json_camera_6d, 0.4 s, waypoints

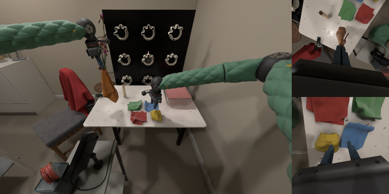R 59 61 814, -7 70 71, -38 -68 63, 41. L -285 -200 680, 9 73 68, 23 65 -72, 2. Base. Head 2 36. Camera 637, 0 -80 -60
{"right": {"position": [0.059, 0.061, 0.814], "rotation": [-0.921, 0.232, -0.313, -0.383, -0.679, 0.626], "gripper": 0.041}, "left": {"position": [-0.285, -0.200, 0.680], "rotation": [0.969, -0.221, 0.108, 0.229, 0.652, -0.723], "gripper": 0.002}, "base": [0.000, 0.000, 0.000], "head": [0.035, 0.630]}

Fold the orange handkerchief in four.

{"right": {"position": [0.059, 0.061, 0.814], "rotation": [-0.921, 0.231, -0.313, -0.383, -0.679, 0.626], "gripper": 0.041}, "left": {"position": [-0.285, -0.200, 0.679], "rotation": [0.970, -0.220, 0.107, 0.228, 0.652, -0.723], "gripper": 0.003}, "base": [0.000, 0.000, 0.000], "head": [0.034, 0.628]}
